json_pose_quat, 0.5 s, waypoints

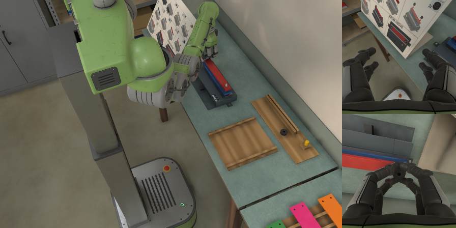R 468 242 959, 0 0 -100, -20 98 0, 0, tips 19 -4 144, 18 7 145, -18 5 144, -18 -6 145. L 254 306 955, 50 61 -62, 77 -64 0, 101, tips 18 59 146, 18 -58 147, -18 -58 146, -18 59 147. Base. Camera -43 -822 1999, 16 60 -78, 93 -36 -8
{"right": {"position": [0.468, 0.242, 0.959], "rotation": [0.002, -0.100, 0.995, 0.001], "gripper": 0.000, "thumb": [0.019, -0.004, 0.144], "index": [0.018, 0.007, 0.145], "middle": [-0.018, 0.005, 0.144], "ring": [-0.018, -0.006, 0.145]}, "left": {"position": [0.254, 0.306, 0.955], "rotation": [0.186, -0.814, -0.380, -0.397], "gripper": 0.101, "thumb": [0.018, 0.059, 0.146], "index": [0.018, -0.058, 0.147], "middle": [-0.018, -0.058, 0.146], "ring": [-0.018, 0.059, 0.147]}, "base": [0.000, 0.000, 0.000]}

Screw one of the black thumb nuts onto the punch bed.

{"right": {"position": [0.468, 0.243, 0.958], "rotation": [0.001, 0.303, 0.953, -0.001], "thumb": [0.018, 0.008, 0.138], "index": [0.018, -0.015, 0.132], "middle": [-0.018, -0.015, 0.133], "ring": [-0.018, 0.016, 0.133]}, "left": {"position": [0.254, 0.307, 0.955], "thumb": [0.018, 0.058, 0.146], "index": [0.018, -0.058, 0.146]}}
